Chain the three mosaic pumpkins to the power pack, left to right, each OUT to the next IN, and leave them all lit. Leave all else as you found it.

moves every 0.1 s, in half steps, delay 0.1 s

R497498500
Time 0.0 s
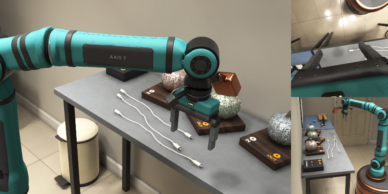C528 R531640452500600500426500567110

E509505
E531519
E563539
E598560
E627577
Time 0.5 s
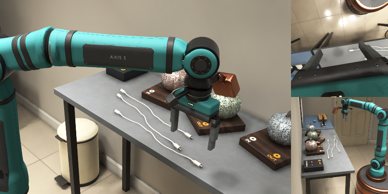C528 R531640452500600500426500567110

E646588
E652592
E643587
E622575
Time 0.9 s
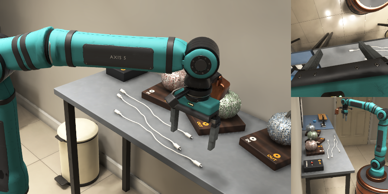C528 R531640452500600500426500567110

E590555
hold
hold
hold
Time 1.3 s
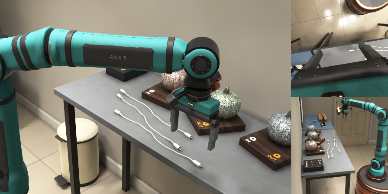C528 R531640452500600500426500567110

hold
hold
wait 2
E504504
E519524
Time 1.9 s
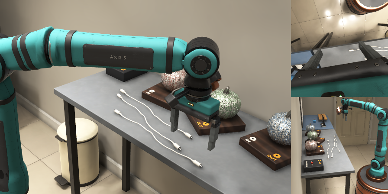C528 R531640452500600500426500567110

E544556
E571590
E590613
E594619
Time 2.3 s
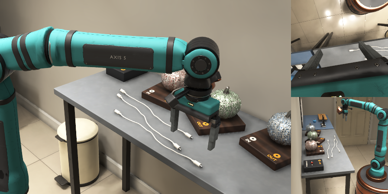C528 R531640452500600500426500567110

E582604
E556571
hold
hold
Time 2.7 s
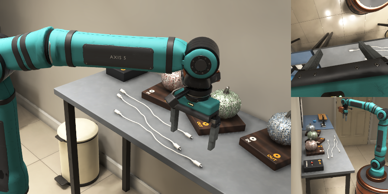C528 R531640452500600500426500567110

hold
hold
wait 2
R489502524499508501460
R482508552496518504460
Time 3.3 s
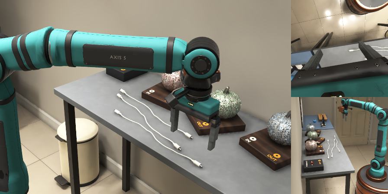C528 R531640452500600500426500567110

R471514589493528507460
R463520611492536509460
R458524625492542509464
R458526630493544512500
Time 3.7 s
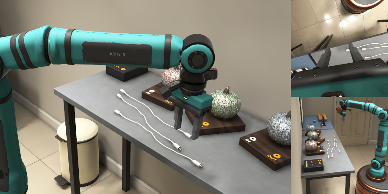C528 R527643464496600497436500577044

R457526632493544513500
R459526631495544514500
R458526632495544512500
R457524633497544513500
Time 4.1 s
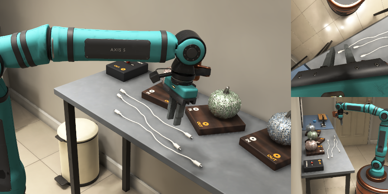C528 R521648487487599494458501591028

R458526633499544513500
R458526634498546514500
R459526632500546514500
R457526634500546516500
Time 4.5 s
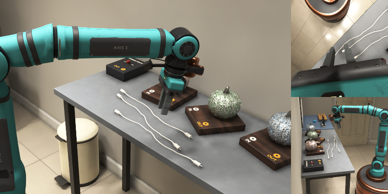C528 R514653510478598495484501599028

R457524633502544516500
R458524633504544515500
R459526634505544515500
R457526635506546514500
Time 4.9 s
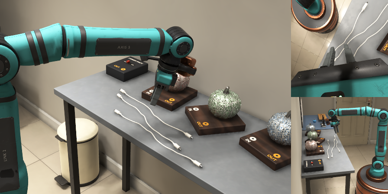C528 R507657533469595502510501599028

R458526634505546515500
R459526634507546514500
R460526633508546513500
R461526635509546513500
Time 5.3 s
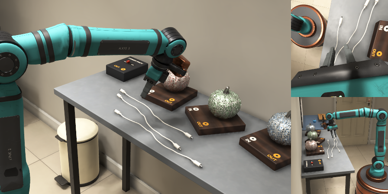C528 R500662556464592513536501593028

R459524634510546512500
R459524635511544513500
R461524631512544512500
R465524623511542511500
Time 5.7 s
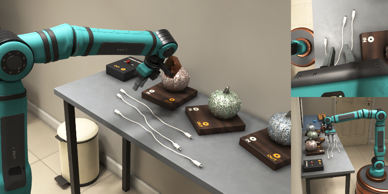C528 R493667579462589527560501580028

R470520602511536507500
R478514575509526505500
R488506542
hold
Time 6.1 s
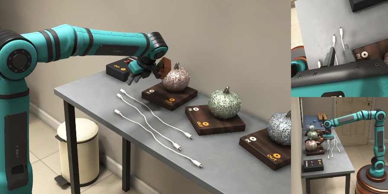C528 R487671598465585540576501566028

R499498503503502501500
hold
R499496498
R497500502
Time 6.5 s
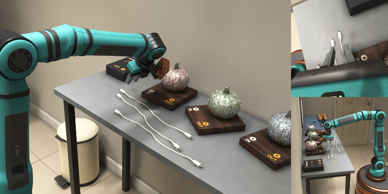C528 R487672600465584542577500563028

R487516517500502500500
R474538533
R461558551500504500500
R454568558500504500500
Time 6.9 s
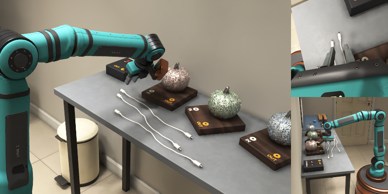C528 R485674603466584542578500563028

R462562548500504500500
R473552535
R483542518
R489534509
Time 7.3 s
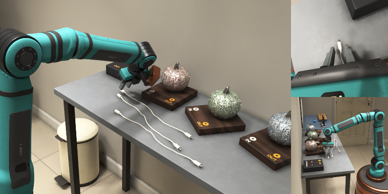C528 R479686612466584543579501561028

R493522504
hold
hold
hold
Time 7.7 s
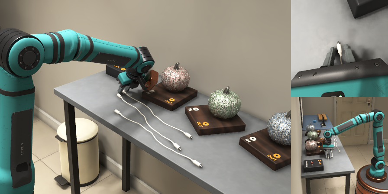C528 R477691613466584543579500561028

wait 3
R499496498
hold
hold
R499496498500502500472
hold
hold
R499498498
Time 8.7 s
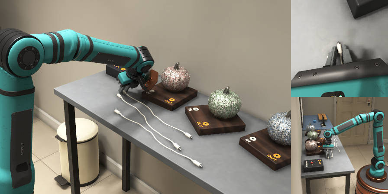C528 R477690613467584543579501561019

hold
hold
R499484498497496495500
R499462498490488490500
R497438502480476482500
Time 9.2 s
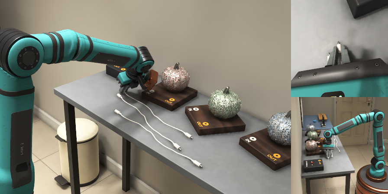C528 R477690613467584543579500561012

R498424511470466472500
R497430523463456464500
R497448537462452455500
R496468543465450452500
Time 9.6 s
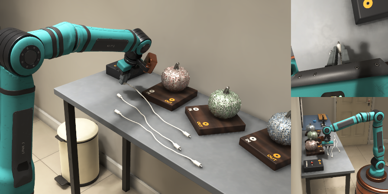C528 R477679615474594524567499574012

R496478548468450448500
R495478548472450446500
R494478550476448444500
R496478547483448442500
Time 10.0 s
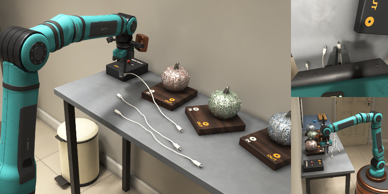C528 R477674623501600500542500591012

R497478548487448441500
R497478547492450439500
R498478549497450439500
R496478550501448440500
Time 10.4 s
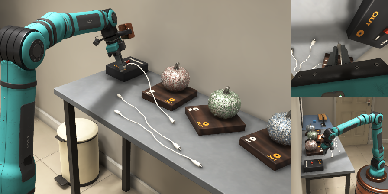C528 R476671632536593496511500599012

R496478550505448438500
R498476549510448441500
R498478547514450441500
R503496540515458451500
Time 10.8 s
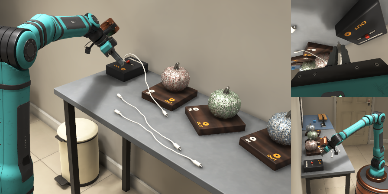C528 R475667641566574513481501598012

R507520528513472464500
R510532515510486481500
R509524506
hold
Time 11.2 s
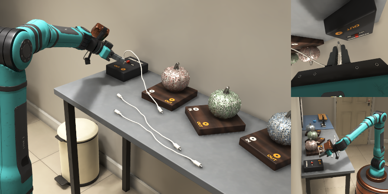C528 R476669647578555532462501592012

hold
hold
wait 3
R503498496
hold
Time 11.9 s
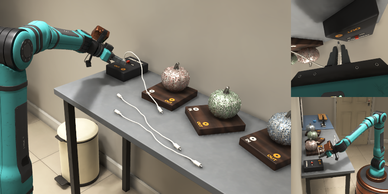C528 R477670647578554533461500592012

hold
R501496496
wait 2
R494504501
R489510506
R489514506
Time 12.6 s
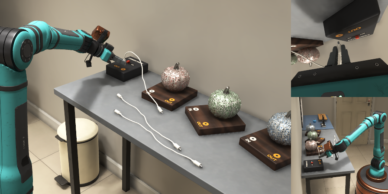C528 R477671647578554533461500592012

R493512503
R498510498
R499510496
R500512498
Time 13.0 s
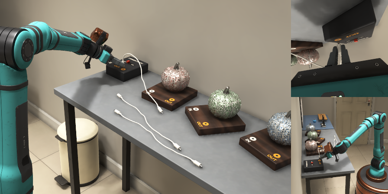C528 R476673648578554533462500592012

R500512498
R500514498
R500516498
R500520498
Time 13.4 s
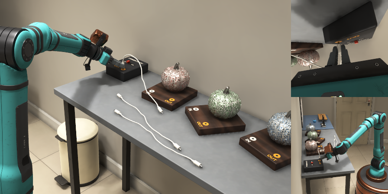C528 R476675648578553533461500592012

R500518498
hold
hold
R501500496
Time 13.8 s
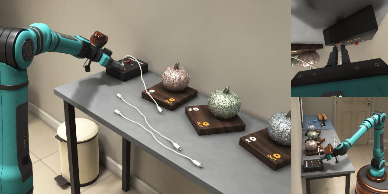C528 R476677648578553533461500592012

R501494496
hold
hold
hold
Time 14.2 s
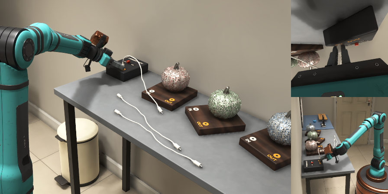C528 R476677648578554533461500592012

R499494496500502498516
hold
hold
R500496498500500500500
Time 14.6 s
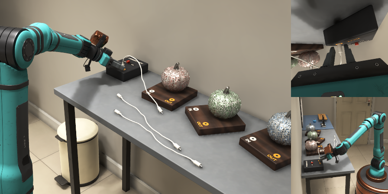C528 R475676648578554532462500593028

R487494494
R463486483
R448480462497492506500
R454478441490478519500
R477480430484464528500
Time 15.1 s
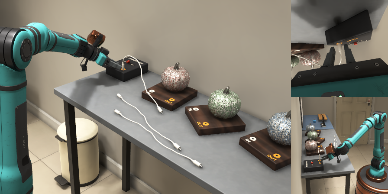C528 R471675646578554533461500592028

R499486430480456533500
R514490435479454532500
R518492439477456530500
R520492439476456529500
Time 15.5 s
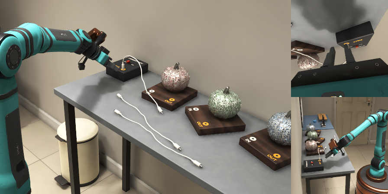C528 R469673634558570542441501581028

R520492437473456530500
R521492432467450528500
R523492428463446527500
R527492425458442525500
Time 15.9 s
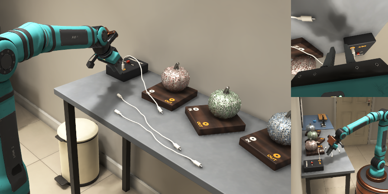C528 R472672625537583542424501565028

R531492424454440524500
R536490427450440520500
R542492431449440516500
R547492435447440510500
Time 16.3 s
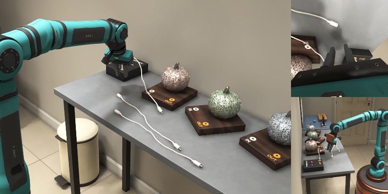C528 R478671611509596525405501531028

R551494438446440505500
R555492442445440500500
R558492444446442495500
R559492446446442491500
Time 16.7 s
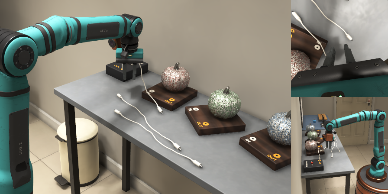C528 R486670600501600497400501495028

R560490447448442486500
R560490449449442480500
R559490452452444477500
R550492460461452477500
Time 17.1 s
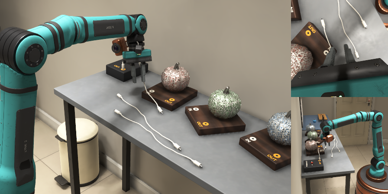C528 R497668591513594469408500460028

R538492470471464482500
R521494482483478488500
hold
hold
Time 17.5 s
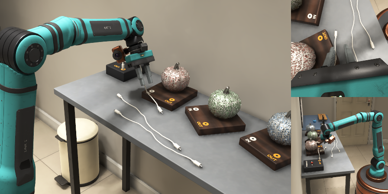C528 R504668586531585458420499440028

hold
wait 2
R497498499
hold
hold
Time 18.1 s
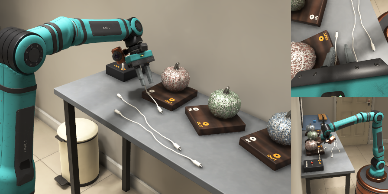C528 R504668586533584457421500439028

hold
R511514488505504504494
R523530477513510508500
R541552460522518514500
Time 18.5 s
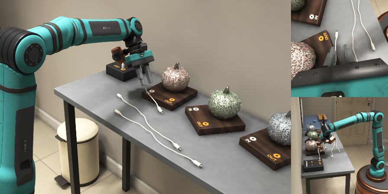C528 R504668586533584457421500439021

R549564452526522516500
R552568449527524518500
R548564454526522516500
R535554463520516511500
